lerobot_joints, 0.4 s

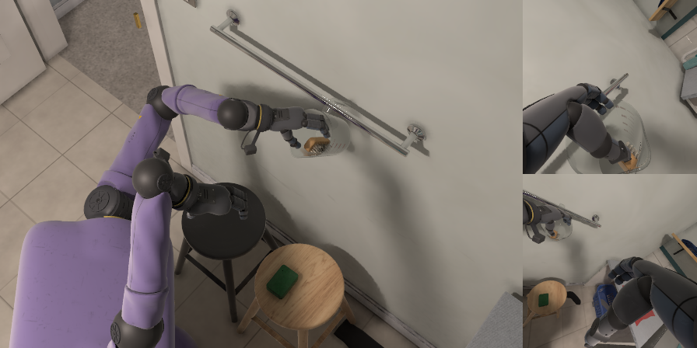R joints 169 -17 -73 33 -83 116 -125, 412 76 1295, -1 0 -100, 100 0 -1, 83, tips 17 -11 104, 26 92 107, 7 92 107. L joints 126 65 -73 107 61 -66 48, 636 336 1136, 58 -6 -81, -81 -3 -58, 66, tips 17 1 106, 26 -81 107, 7 -81 107. Torso joints 155. Camera 477 -495 2407, 2 50 -86, 100 -8 -2
{"right_j1.pos": 169.2, "right_j2.pos": -16.8, "right_j3.pos": -72.8, "right_j4.pos": 32.8, "right_j5.pos": -82.9, "right_j6.pos": 115.6, "right_j7.pos": -124.8, "right_grip.pos": 100, "right_thumb_x.pos": 16.7, "right_thumb_y.pos": -10.8, "right_thumb_z.pos": 104.2, "right_index_x.pos": 26.3, "right_index_y.pos": 91.8, "right_index_z.pos": 106.6, "right_middle_x.pos": 7.2, "right_middle_y.pos": 91.8, "right_middle_z.pos": 106.6, "left_j1.pos": 126.4, "left_j2.pos": 65.0, "left_j3.pos": -72.7, "left_j4.pos": 106.8, "left_j5.pos": 61.0, "left_j6.pos": -65.9, "left_j7.pos": 47.6, "left_grip.pos": 80, "left_thumb_x.pos": 16.5, "left_thumb_y.pos": 0.5, "left_thumb_z.pos": 105.9, "left_index_x.pos": 26.3, "left_index_y.pos": -81.0, "left_index_z.pos": 107.1, "left_middle_x.pos": 7.2, "left_middle_y.pos": -81.0, "left_middle_z.pos": 107.1, "t1.pos": 154.9}

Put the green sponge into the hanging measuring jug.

{"right_j1.pos": 169.2, "right_j2.pos": -16.9, "right_j3.pos": -72.8, "right_j4.pos": 32.7, "right_j5.pos": -82.9, "right_j6.pos": 115.6, "right_j7.pos": -124.8, "right_grip.pos": 100, "right_thumb_x.pos": 16.7, "right_thumb_y.pos": -10.8, "right_thumb_z.pos": 104.2, "right_index_x.pos": 26.3, "right_index_y.pos": 91.7, "right_index_z.pos": 106.6, "right_middle_x.pos": 7.2, "right_middle_y.pos": 91.7, "right_middle_z.pos": 106.6, "left_j1.pos": 128.4, "left_j2.pos": 58.7, "left_j3.pos": -72.0, "left_j4.pos": 110.8, "left_j5.pos": 59.3, "left_j6.pos": -74.0, "left_j7.pos": 50.6, "left_grip.pos": 100, "left_thumb_x.pos": 16.6, "left_thumb_y.pos": 9.6, "left_thumb_z.pos": 104.6, "left_index_x.pos": 26.3, "left_index_y.pos": -89.7, "left_index_z.pos": 106.7, "left_middle_x.pos": 7.2, "left_middle_y.pos": -89.7, "left_middle_z.pos": 106.7, "t1.pos": 154.9}
